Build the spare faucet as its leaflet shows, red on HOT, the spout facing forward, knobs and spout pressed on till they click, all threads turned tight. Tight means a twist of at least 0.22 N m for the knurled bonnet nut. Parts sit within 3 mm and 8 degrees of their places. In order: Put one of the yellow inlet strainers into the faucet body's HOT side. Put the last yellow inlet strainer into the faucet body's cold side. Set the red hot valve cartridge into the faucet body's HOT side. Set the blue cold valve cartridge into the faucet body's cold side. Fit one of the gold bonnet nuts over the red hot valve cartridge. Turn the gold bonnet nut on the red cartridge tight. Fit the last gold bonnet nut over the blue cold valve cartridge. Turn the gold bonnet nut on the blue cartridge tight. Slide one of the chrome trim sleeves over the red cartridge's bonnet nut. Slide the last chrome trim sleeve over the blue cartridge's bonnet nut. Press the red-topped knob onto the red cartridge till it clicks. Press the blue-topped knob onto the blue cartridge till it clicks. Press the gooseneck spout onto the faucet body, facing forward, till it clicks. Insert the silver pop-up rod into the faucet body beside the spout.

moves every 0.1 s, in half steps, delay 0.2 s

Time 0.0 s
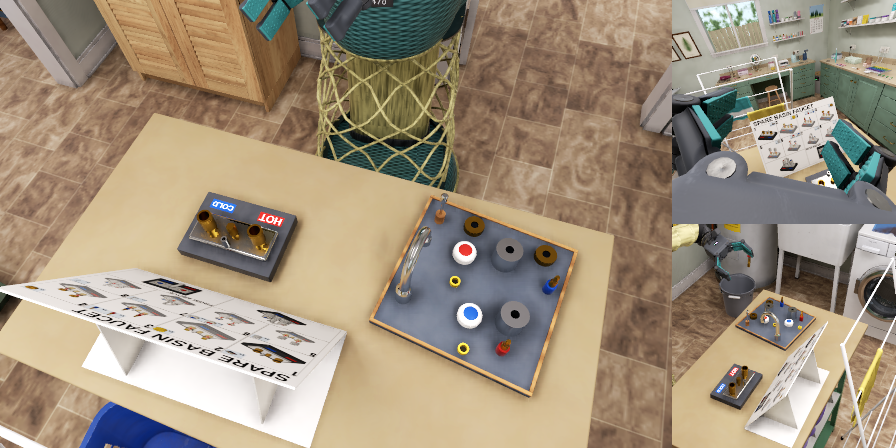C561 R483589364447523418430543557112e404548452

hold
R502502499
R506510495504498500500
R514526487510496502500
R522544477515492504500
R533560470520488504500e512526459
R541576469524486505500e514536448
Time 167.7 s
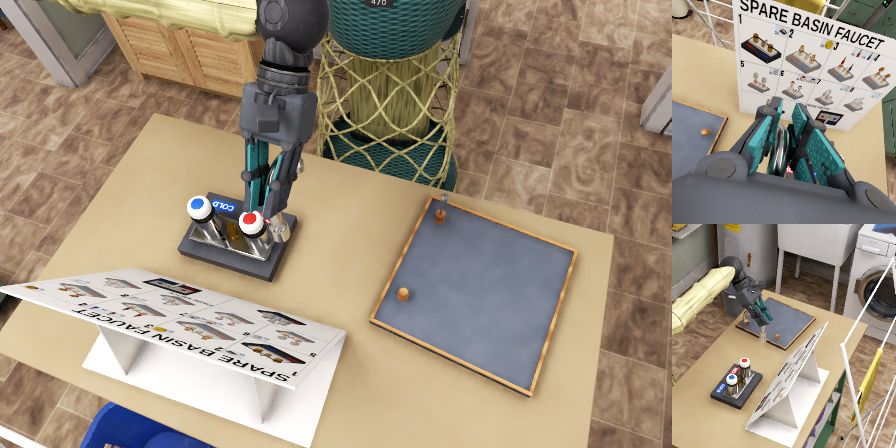C561 R465638342477579443407500538016e372607437

R426548544503496501500
R440554542502496499500
R457556537502496499500
R472556530
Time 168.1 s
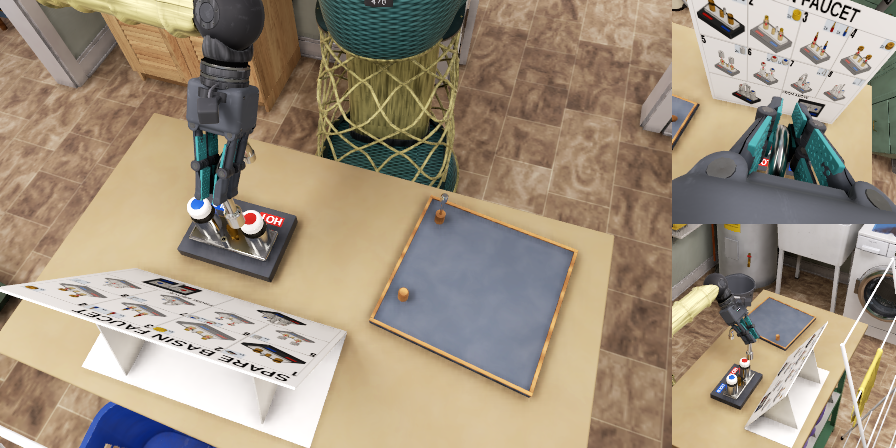C561 R447647352479579443406500535016e357615452

R488550521503498501500
R498542514
R501530508502500499500
R501518502e499516498
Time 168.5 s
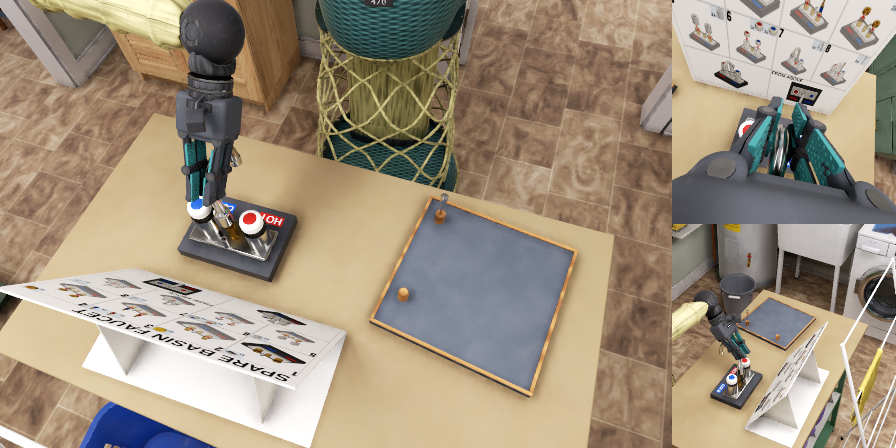C561 R442659358480580443406500533016e353620458

R500508500
hold
hold
R503498501
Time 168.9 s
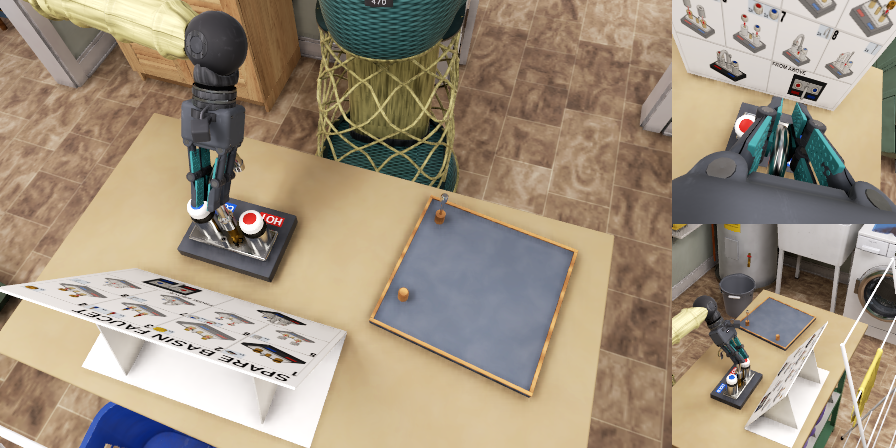C561 R442663359481580444406500533016e352622458

hold
hold
R501506502
R502512504498498501500
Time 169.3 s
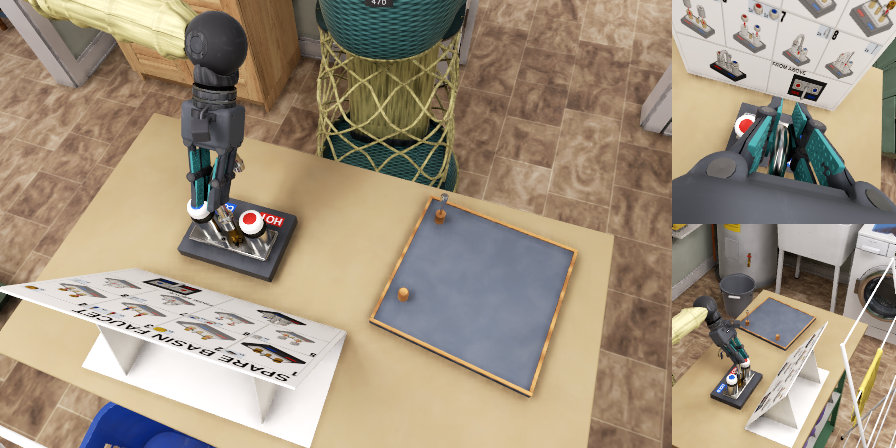C561 R442663359481580444406500533016e352622458

R501514502
R501512502
R501508502
hold
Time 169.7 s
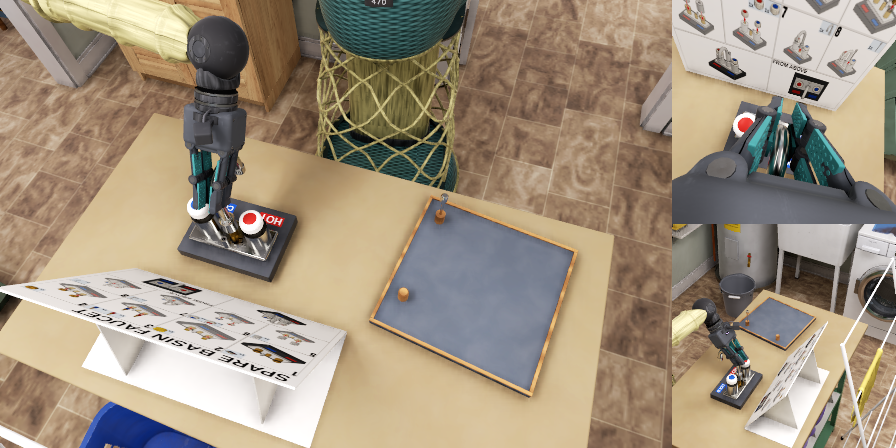C561 R442666359481580443405500532016e352623458

hold
hold
R502506499
R502516499
R502520499
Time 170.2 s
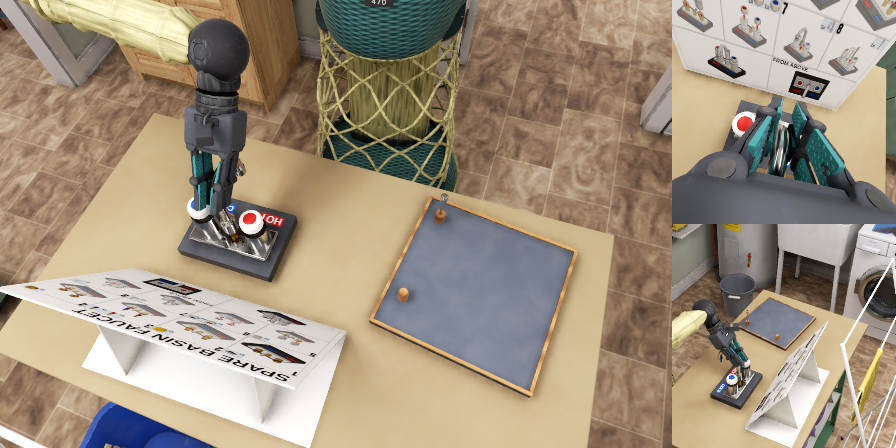C561 R442667359481580443405500532016e352624458

R500518500
R500518500
R501516497
R500522496
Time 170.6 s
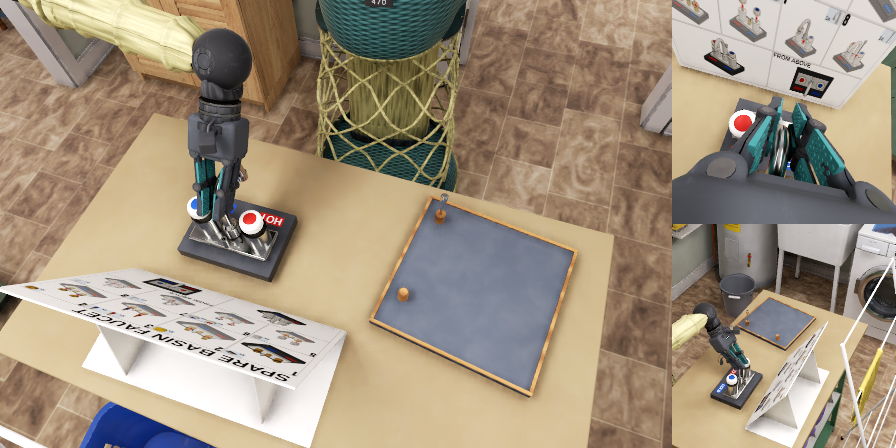C561 R442670359481580443405500532016e352625458

R499528492
R499530492
hold
hold
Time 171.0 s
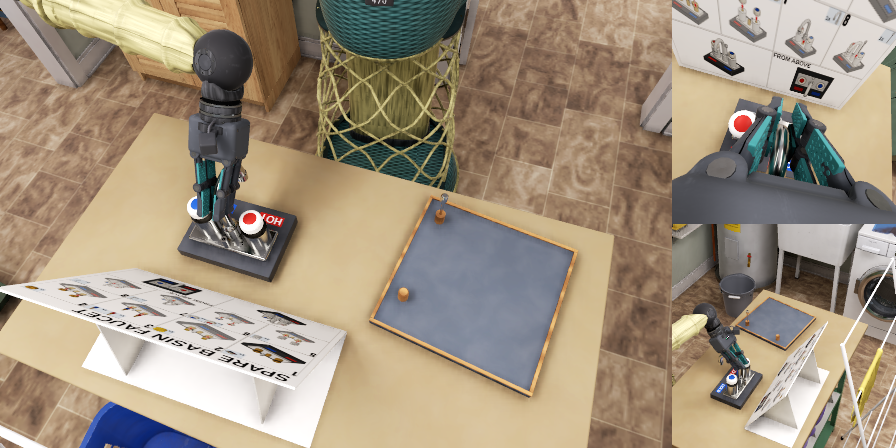C561 R442671359480579443405500532016e352625458

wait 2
R498512496
R500498500
R500496500
hold
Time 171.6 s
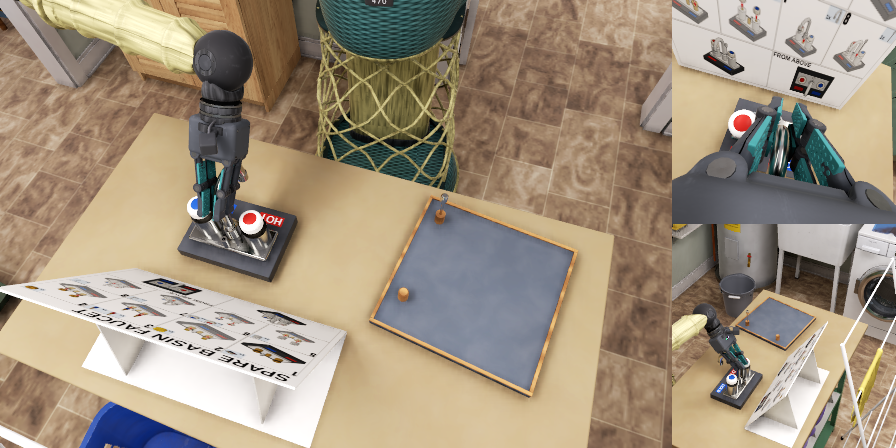C561 R442671359481580443405500532016e352625458

hold
hold
hold
R502496499500500500512
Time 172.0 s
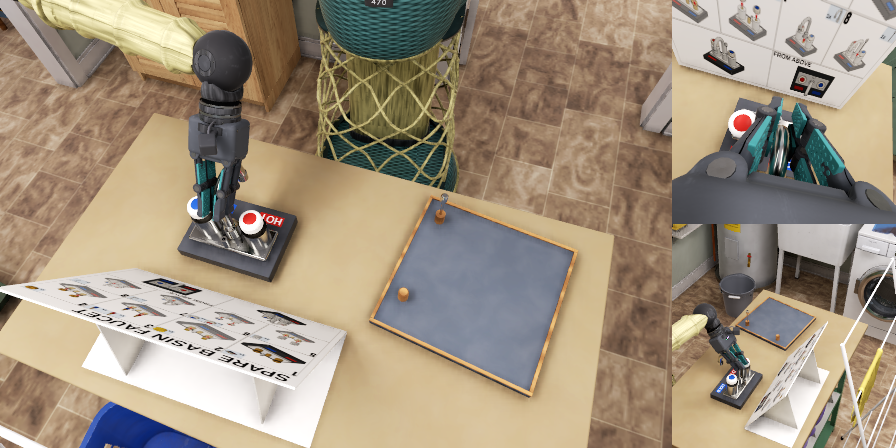C561 R442671359481580443405500532016e352625458

hold
hold
hold
hold
hold
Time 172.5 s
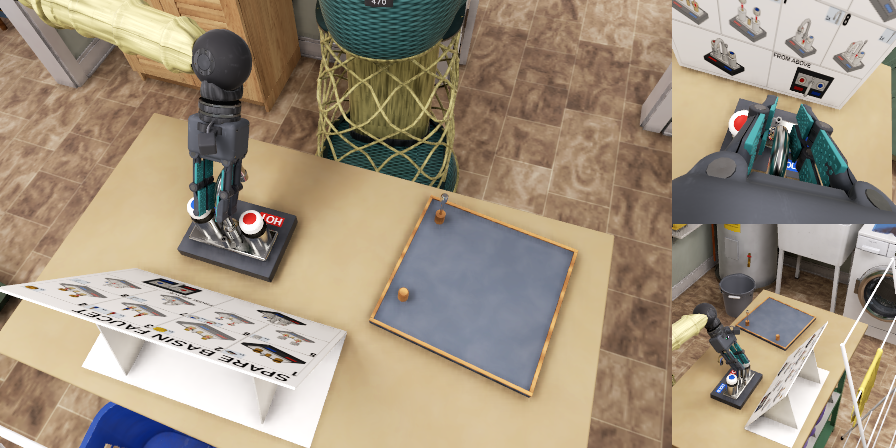C561 R442670359481580443405500532028e352625458

R501474502
R501446502e503482501
R503426501e503476501
R507424501503498501500e507470497
R531444501507488501500
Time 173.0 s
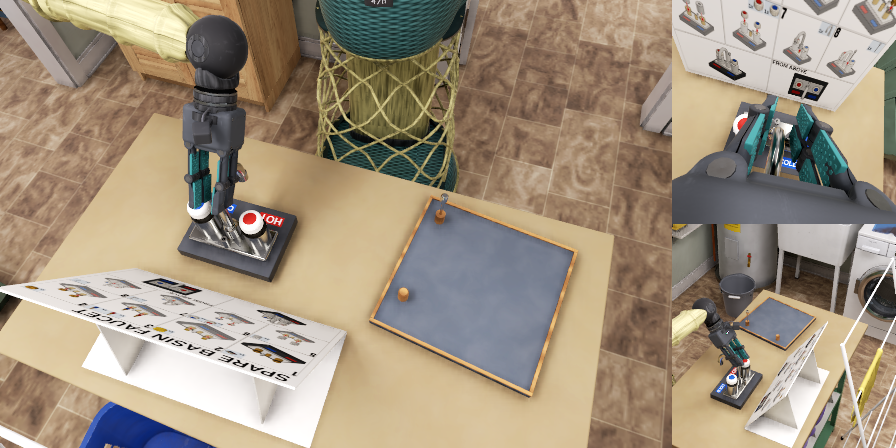C561 R442661359481580443405500532028e352621459

R560472502512476501500
R585488503512472501500
R601492505511476500500
R606496507511478500500e550484436
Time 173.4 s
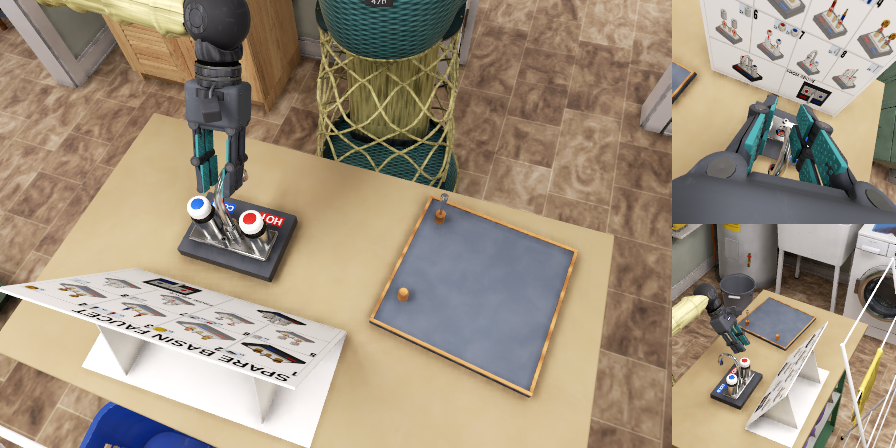C561 R453652360488584446402498518028e357615453

R605500505509480500500e552490435
R604506506509482500500e555490436
R605506505508482499500e561490435
R605508505508482499500e562490439
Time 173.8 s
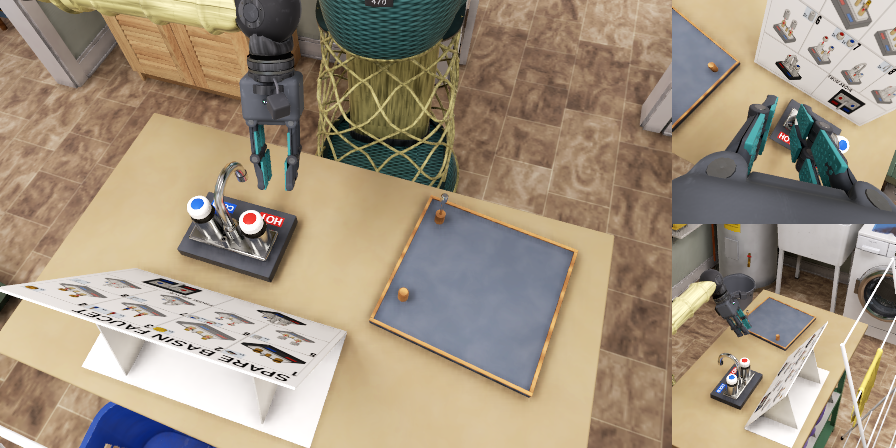C561 R476652361496587452400497503028e369612438

R604510506506484499503e567494439
R604514506507484501500e567500439
R604516506509482500500
R602520507508482499500
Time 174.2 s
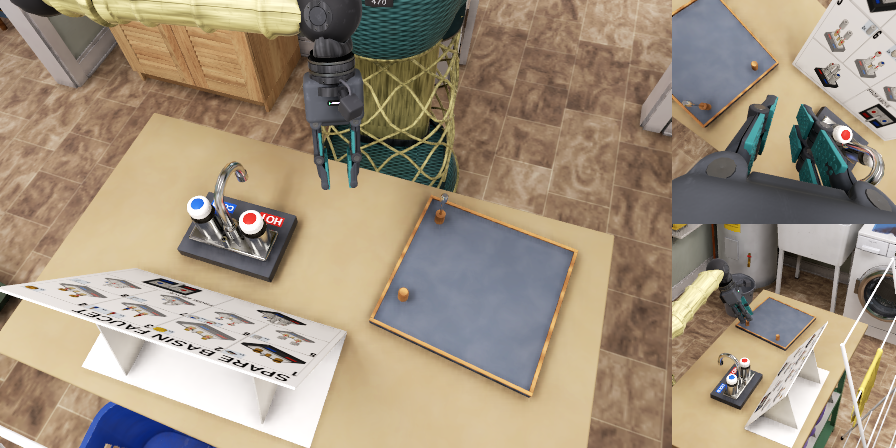C561 R499655362501590457401497490031e384610424

R600526508508482499500
R597532507509482500500e572516450
R595538506509480500500e571526453
R588548504508478499500e561532460
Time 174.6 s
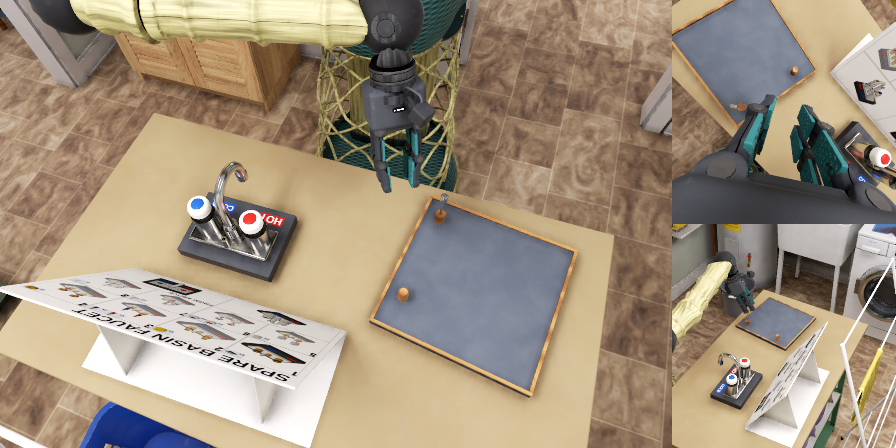C561 R522660364507593464403498476031e400611412

R575554506508478499500e552538465
R550552504509480500500e538532476
R529548502509484500500e518532486
R513526501504490498500
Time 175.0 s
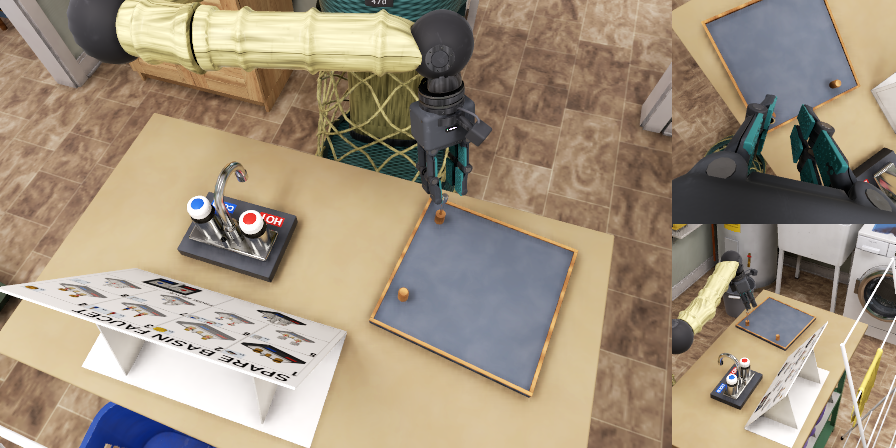C561 R538672365511595472408499461031e413618404

R503508501
hold
hold
hold
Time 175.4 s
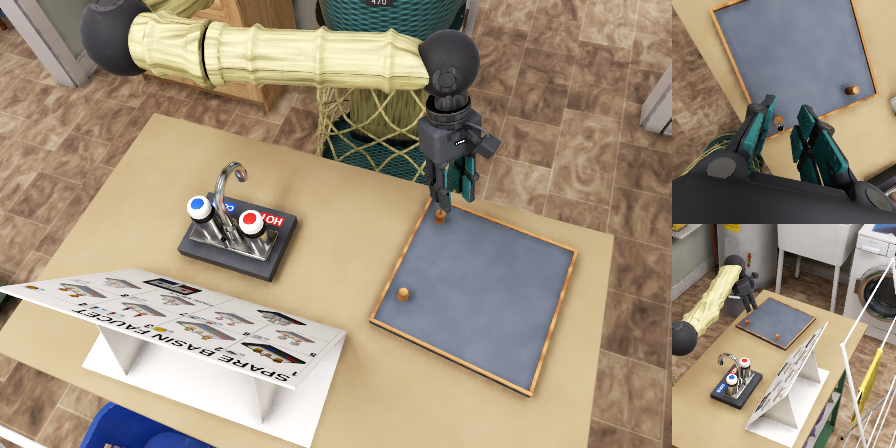C561 R540675365513596474410501457031e413621403

R500512500
R498526501
R500530500
R500526500500500500490
R500516500
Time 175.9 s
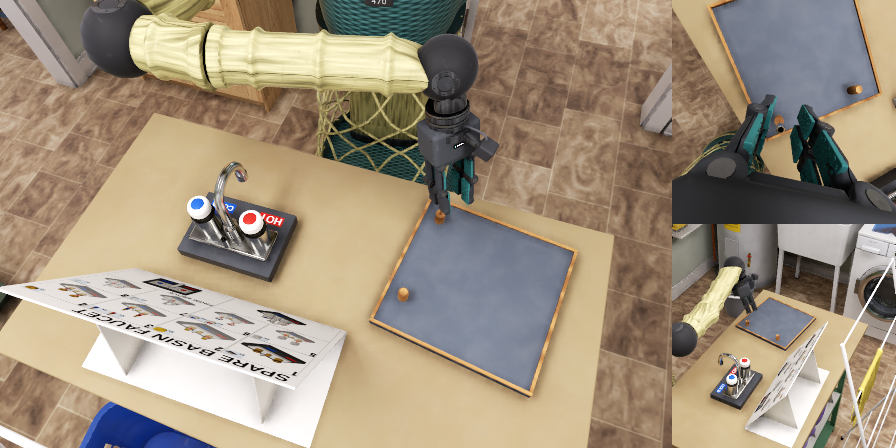C561 R539679365513596474410501457031e413623403

R500506500
hold
R501500502500500500488
hold
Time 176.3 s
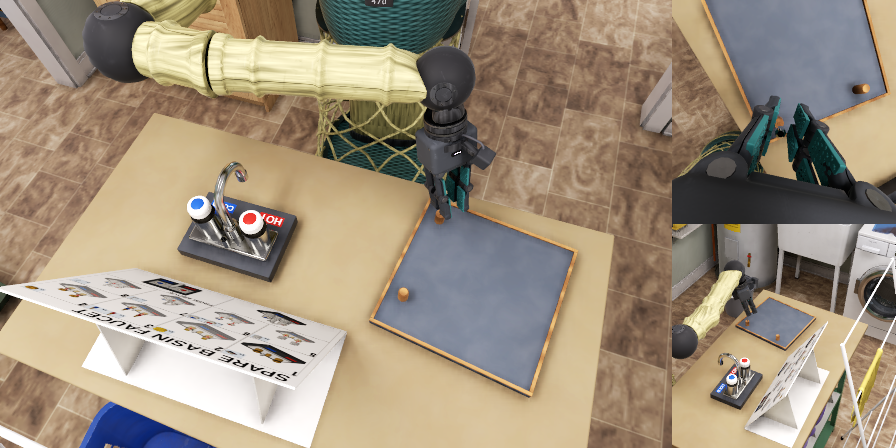C561 R539682365513596474410501457021e413624403

hold
hold
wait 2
R500478500
R500456500
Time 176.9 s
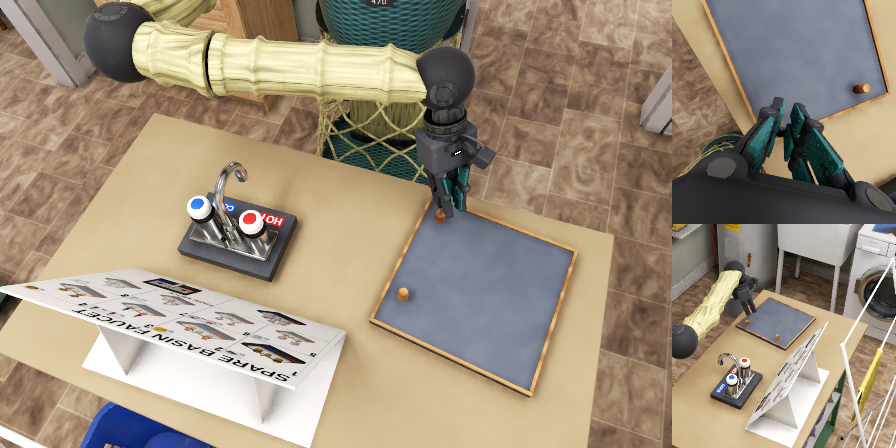C561 R539682365513596474410501457012e413624403

R496442500500504500500e498474505
R488436499500510500500
R470428496500516500500
R450420492500518500500
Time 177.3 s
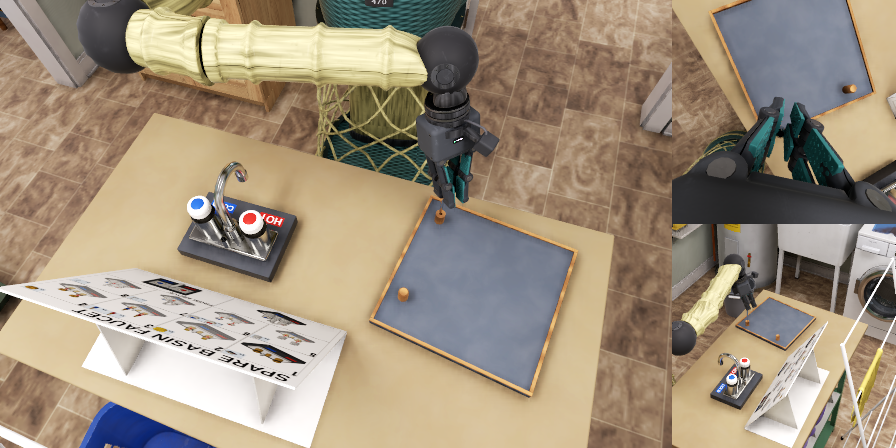C561 R538670365512596474408501460012e412618404

R432424491501520502500e456466529
R420434488501520502500e448470535
R410448486500520500500e439476540
R405456488500520500500e436482544
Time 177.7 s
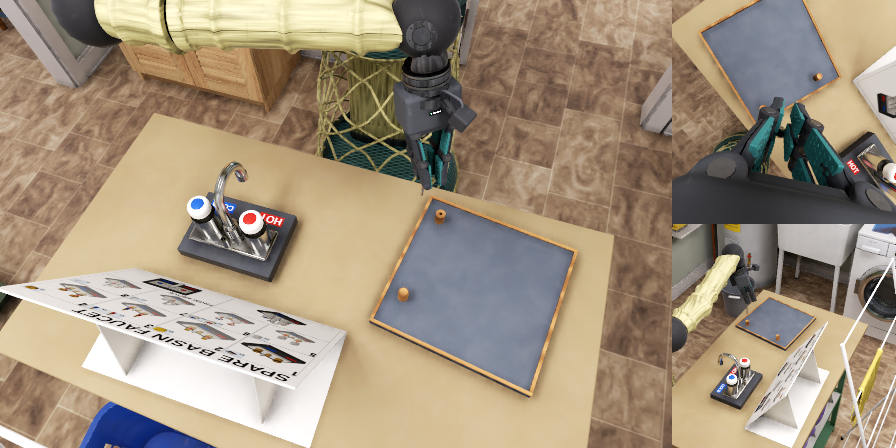C561 R524654363508596472403501474012e403610411

R400466488500518500500e435492545
R399474486501518502500e436500544
R397482485501518502500
R397488485501518502500
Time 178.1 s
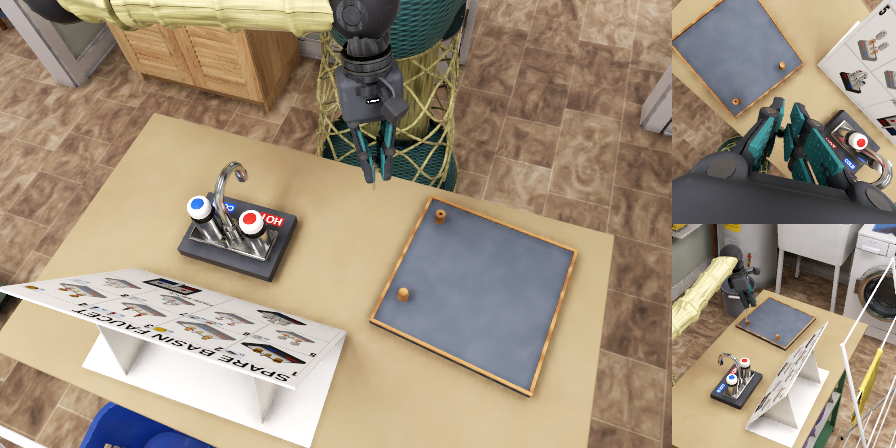C561 R502646360504596471401501488012e389608421

R395494486501518502500
R395500486500516500500e443512550
R394508484500518500500e443520550
R397514485501518502500e449518547
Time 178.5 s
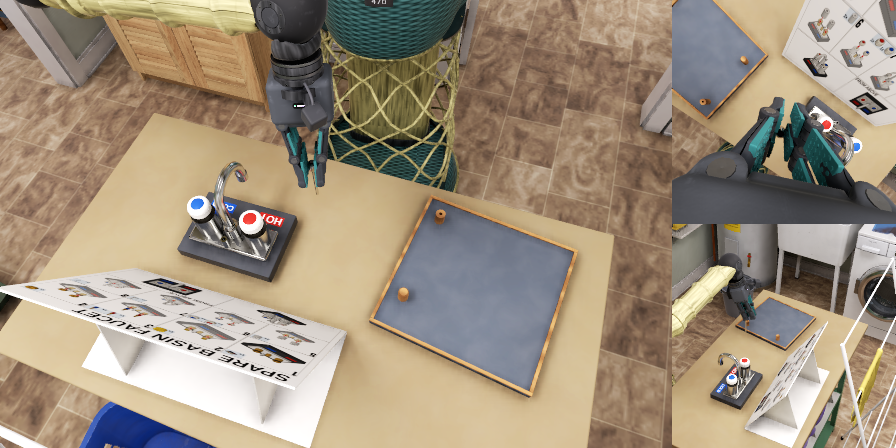C561 R479645356501596471400501501012e375609433

R399520486501518502500e452522545
R401526485501520502500
R407536487501522502500
R418542489498520501500
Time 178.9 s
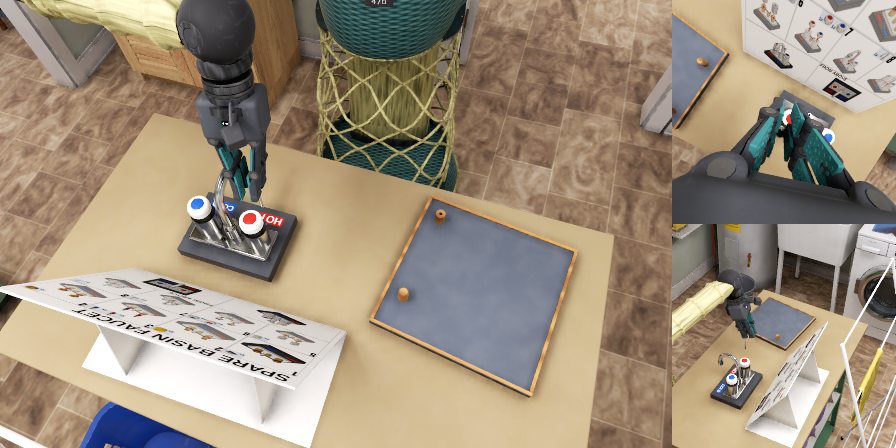C561 R456649353496596472401501515012e364614443

R437548491498518501500
R456550494501518502500
R472548497501516502500e490524507
R487540499500510500500
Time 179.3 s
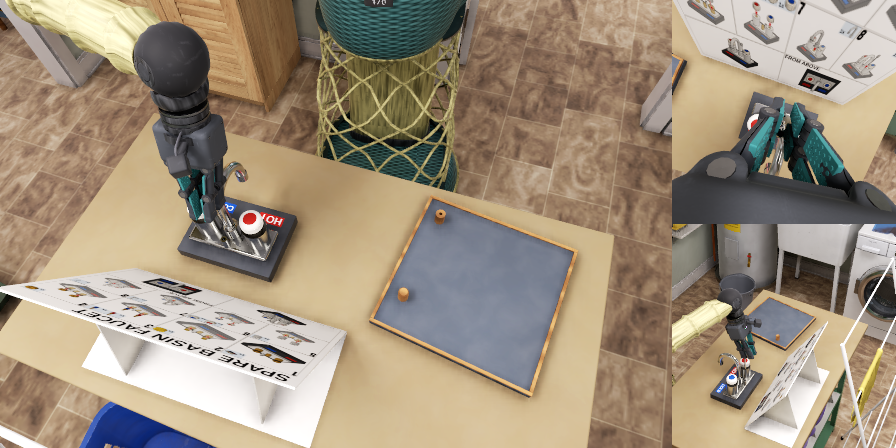C561 R441660351492596473405500530012e359618449

R496528500
R500518500
R502508499
hold
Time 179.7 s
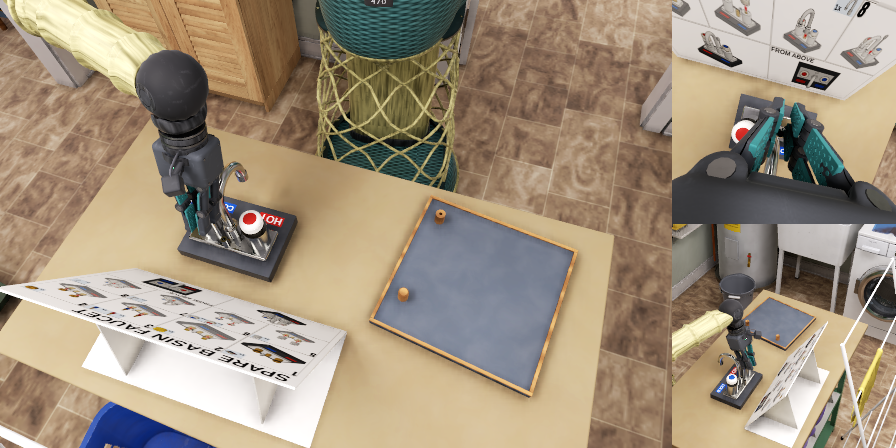C561 R439666351491596474406500534012e358622450

hold
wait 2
R503506501498500501500
R502512504
R502516504
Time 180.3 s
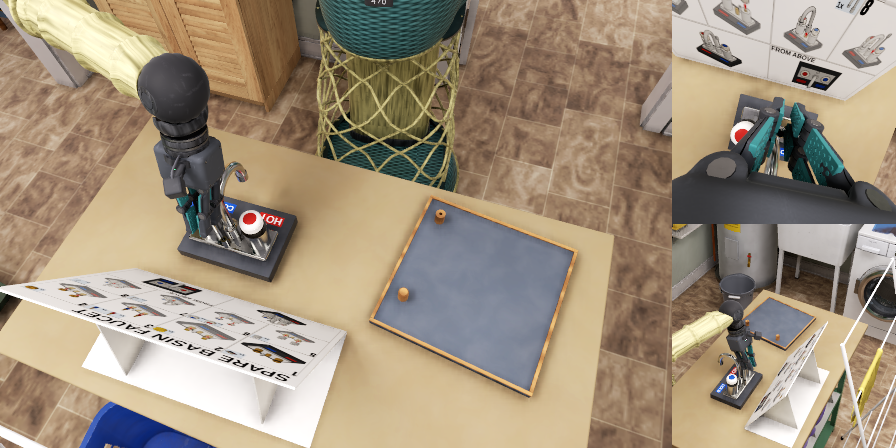C561 R439667351491596473406500534012e358622450

R501516502
R502518499
R502520499
R503520501
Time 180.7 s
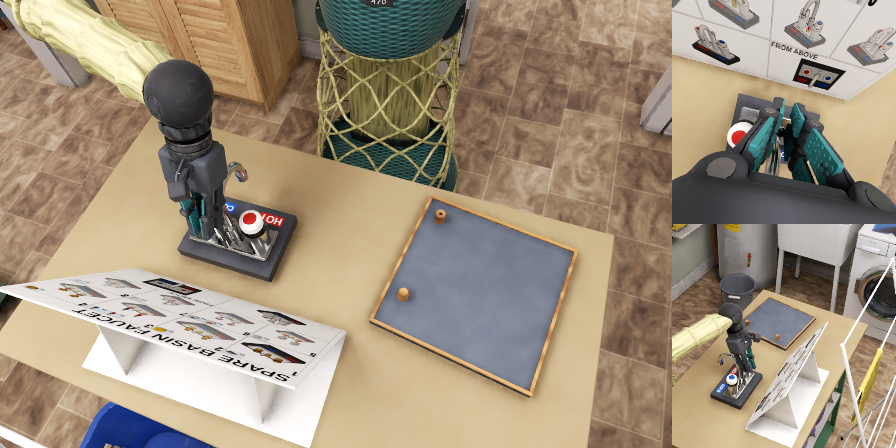C561 R439671351490596473406500534012e357623450

R501518502
R500510500
hold
hold
